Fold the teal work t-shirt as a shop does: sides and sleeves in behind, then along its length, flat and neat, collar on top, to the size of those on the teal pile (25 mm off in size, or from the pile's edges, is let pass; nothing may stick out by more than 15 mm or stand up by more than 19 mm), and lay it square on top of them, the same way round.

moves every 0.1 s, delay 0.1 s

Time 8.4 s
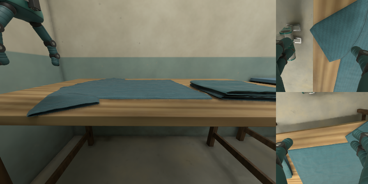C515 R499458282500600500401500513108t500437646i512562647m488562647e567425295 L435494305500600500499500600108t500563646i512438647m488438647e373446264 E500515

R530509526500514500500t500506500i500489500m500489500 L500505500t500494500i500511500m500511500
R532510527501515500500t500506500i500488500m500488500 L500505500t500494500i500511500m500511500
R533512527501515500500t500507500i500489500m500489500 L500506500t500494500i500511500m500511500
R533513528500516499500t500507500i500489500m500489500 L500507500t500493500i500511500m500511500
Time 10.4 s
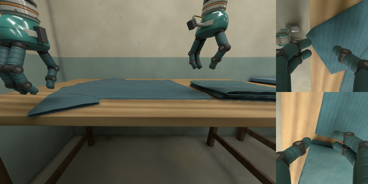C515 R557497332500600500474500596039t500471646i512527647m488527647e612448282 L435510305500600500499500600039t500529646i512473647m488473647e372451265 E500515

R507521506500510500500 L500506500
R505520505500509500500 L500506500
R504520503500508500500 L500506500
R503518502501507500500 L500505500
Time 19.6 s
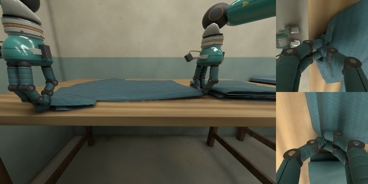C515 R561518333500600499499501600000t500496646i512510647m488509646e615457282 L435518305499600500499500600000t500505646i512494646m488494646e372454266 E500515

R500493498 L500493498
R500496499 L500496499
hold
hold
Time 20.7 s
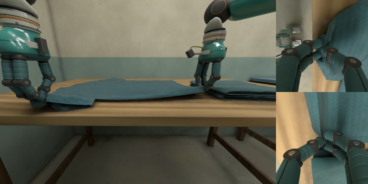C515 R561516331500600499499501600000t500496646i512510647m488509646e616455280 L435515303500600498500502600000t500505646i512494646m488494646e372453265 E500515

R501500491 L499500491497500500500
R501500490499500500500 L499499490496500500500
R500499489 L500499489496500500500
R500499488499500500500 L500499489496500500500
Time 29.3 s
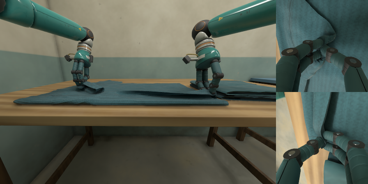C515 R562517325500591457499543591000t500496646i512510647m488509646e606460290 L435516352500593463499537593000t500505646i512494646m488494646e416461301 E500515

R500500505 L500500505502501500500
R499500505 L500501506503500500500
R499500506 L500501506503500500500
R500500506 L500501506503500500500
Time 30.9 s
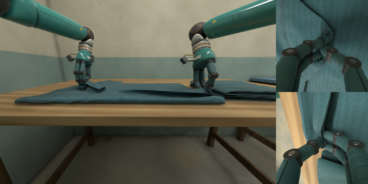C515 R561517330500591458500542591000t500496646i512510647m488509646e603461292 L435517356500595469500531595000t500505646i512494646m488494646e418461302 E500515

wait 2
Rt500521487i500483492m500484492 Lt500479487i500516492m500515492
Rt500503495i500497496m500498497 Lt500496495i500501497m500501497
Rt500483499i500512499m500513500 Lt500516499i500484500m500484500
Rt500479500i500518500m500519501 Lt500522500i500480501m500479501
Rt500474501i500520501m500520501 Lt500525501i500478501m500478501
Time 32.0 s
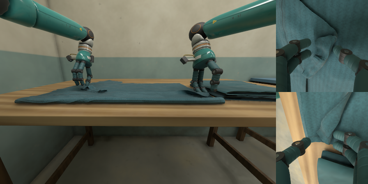C515 R561517329500591457500543591041t500470645i512528646m488528647e603461292 L435517356500595469500531595040t500530645i512472647m488472647e418461302 E500515

R500494501503500501500 L500494501502500500500
R500491501504500500500 L500492501503500500500
R500489502504500500500 L500490501503500500500
R500488503504500500500 L500488501503500500500
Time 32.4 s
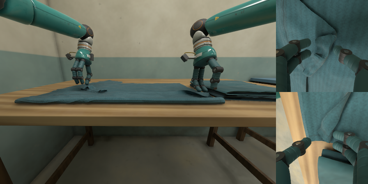C515 R561515330500592461499539592039t500471645i512528646m488528647e604459291 L435514356500596471500529596040t500529645i512472647m488472646e416459301 E500515

R500487503504500500500 L500488501504500500500
R500487503505500500500 L501487501504500500500
R500487503505500500500 L500487501504500500500
R500488503504500500500 L500489502503500500500
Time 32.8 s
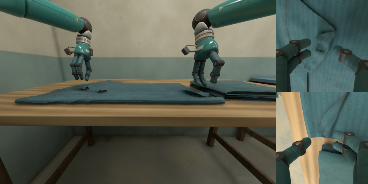C515 R561509331500594467499533594039t500471645i512528646m488528647e605457290 L435509357500597477499523597040t500529645i512472647m488472646e413456299 E500515

R500489502504500500500 L500490502503500500500
R500490502503500500500 L500491501503500500500
R500492502503500500500 L500492500
R500496501 L500496500501500500500
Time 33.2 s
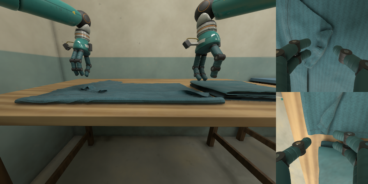C515 R561504332500596473499527596039t500471645i512528646m488528647e606454289 L435504358499598482500518598040t500529645i512472647m488472646e411453298 E500515

hold
hold
R498502500503501499500t500496500i500504500m500504500 L501502499503501499500t500505500i500495500m500496500
R496503499507502499500t500487500i500513500m500513500 L503503496505503498500t500513500i500487500m500487500
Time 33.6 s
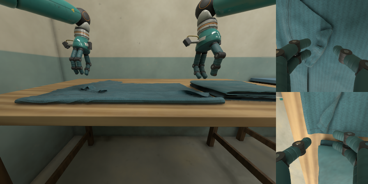C515 R561503333500597474499526597039t500471645i512528646m488528647e607454288 L435503358499598483500517598040t500529645i512472647m488472646e410453298 E500515

R494503497509502500500t500481500i500519500m500520500e509496492 L503504493507504499500t500519500i500481500m500481500
R494504498511503500500t500484500i500516500m500516500e510493490 L504505492508505499500
R494505498512504500500e510495490 L505506492509505499500t500508500m500491500
R494506498512504500500e511500490 L505508492509506499500
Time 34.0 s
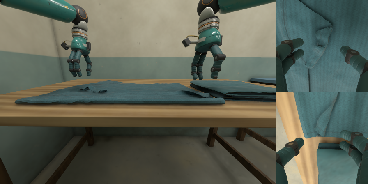C515 R559505332500599487503513599072t500455646i512544647m488544647e610452285 L436505356500600493505507600073t500546645i512456647m488456647e402452294 E500515

R494506498512503500500 L505507493510506500500
R494507498512503500500 L504508493510506500500
R495509498511504500500 L504510493509506500500
R496509498510504501500 L503510495508505500500
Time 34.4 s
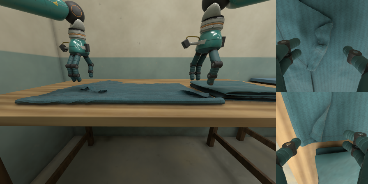C515 R557508332500600505509495599079t500451645i512547647m488547647e614452281 L438508353500600508514492599078t500548645i512453647m488453647e393453289 E500515

R497509498509503501500 L502510496507505500500
R498509499508503500500 L502509497506504501500
R498509499506502500500 L501509498505503501500
R499508500505502501500 L501509498505503500500
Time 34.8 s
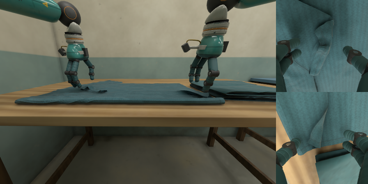C515 R555512332500598519514481597079t500451645i512547647m488547647e617453279 L439513351500598519521481596078t500548645i512453647m488453647e389454285 E500515

R500507500504501501500 L501508499504503500500
R500506499503501500500 L500506499503502500500
L500504499
hold
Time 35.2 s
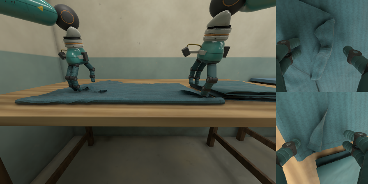C515 R555515332500597525516475595079t500451645i512547647m488547647e618454278 L440516351501597525525475594078t500548645i512453647m488453647e387455283 E500515

hold
hold
R501501501500500501500 L500500502500501501500
R502502503 L500501504
R503502504 L501502504500500501500
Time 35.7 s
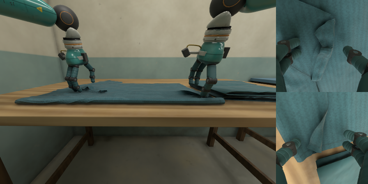C515 R555515332500597526517475595079t500451645i512547647m488547647e619455277 L439516351501597526525475593078t500548645i512453647m488453647e387456283 E500515

R503502504 L501502505
R503502504 L501501506
R503501504 L501501506
R503501505 L501501507
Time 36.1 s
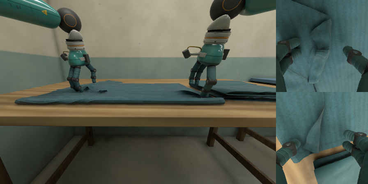C515 R556516333499597526517475595079t500451645i512547647m488547647e619455277 L440517353500597526526475593078t500548645i512453647m488453647e388456285 E500515

R503501506 L501501508
R503501507 L501501509
R503501508 L502500509
R503501508 L503500510
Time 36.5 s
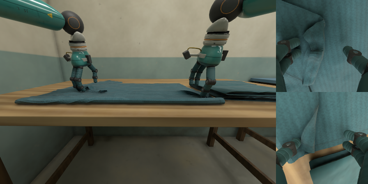C515 R558517336499597526517475595079t500451645i512547647m488547647e619455277 L440518357500597526526475593078t500548645i512453647m488453647e390457287 E500515

R503500508 L503500511e508498506
R503500509 L502500511
R503500509 L502500511
R502500510e497498503 L502500512
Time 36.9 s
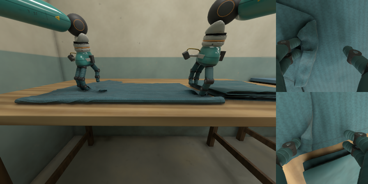C515 R559517340499597526517475595079t500451645i512547647m488547647e618456279 L441517361500597526526475593078t500548645i512453647m488453647e394456289 E500515

R502500510e497498503 L503499512
R503500510e497499503 L503499512
R503501509 L504500512
R503500510 L503499513
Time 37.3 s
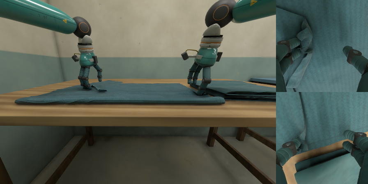C515 R560517344499597526517475595079t500451645i512547647m488547647e617456280 L443517366500597525526476594078t500548645i512453647m488453647e398457292 E500515

R502500510 L503499513
R502500510 L503499513
R502500510 L504499512
R502499510 L503499512
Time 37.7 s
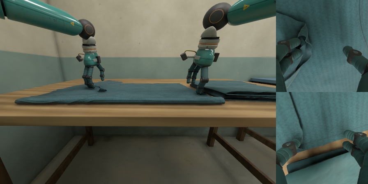C515 R561517349499597526517475595079t500451645i512547647m488547647e615456282 L444517372500597525526476594078t500548645i512453647m488453647e403458295 E500515

R503499510 L503499511
R502499509 L503500511
R502500508 L503499511501500501500
R502500509 L503499510
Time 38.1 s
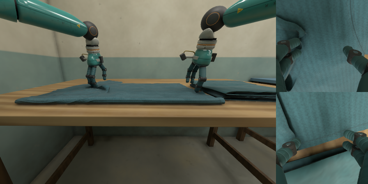C515 R562517352499597526517475595079t500451645i512547647m488547647e614457283 L445517376500597525526476594078t500548645i512453647m488453647e408459298 E500515

R501500508 L502499509
R501499505
L501500502
L501500500
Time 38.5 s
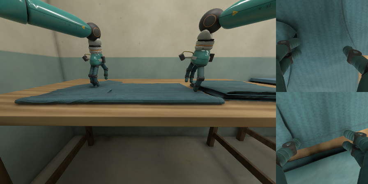C515 R562517356499597526517475595079t500451645i512547647m488547647e612457284 L446517381499597526526475593078t500548645i512453647m488453647e412459300 E500515

hold
hold
hold
R500499501 L500499504
R500497503500500499500 L500498508500499499500
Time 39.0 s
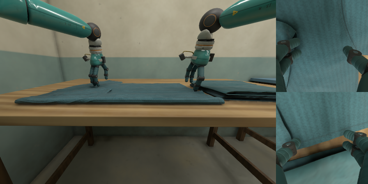C515 R563516356499597526517475595079t500451645i512547647m488547647e612457284 L447517381499597526526475593078t500548645i512453647m488453647e412459300 E500515

R499496505 L500496510
R499495505 L498495511500499500500
R499492505499499500500 L497492510500498500500
R499490506 L495490508500497499500
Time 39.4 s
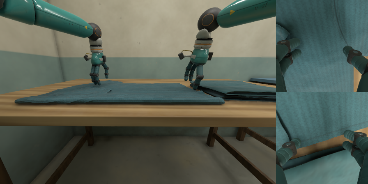C515 R562515358500597526516475595079t500451645i512547647m488547647e611457286 L446515385500597526525475594078t500548645i512453647m488453647e417460301 E500515

R498488506499499500500 L493487506500497499500
R497486505498499499500 L491485504500496499500
R497483505498498499500 L489481502501496499500
R496481505498497500500 L487479500500495499500
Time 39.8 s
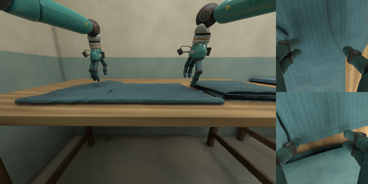C515 R562510360500597524515477596079t500451645i512547647m488547647e608455288 L443510388500597525519475595078t500548645i512453647m488453647e420458302 E500515

R496479504497497500500 L486476498500495499500
R496478503497497499500 L486475496500495499500
R495476502497497499500 L487474495500494499500
R495475502496497499500 L488474494500494499500
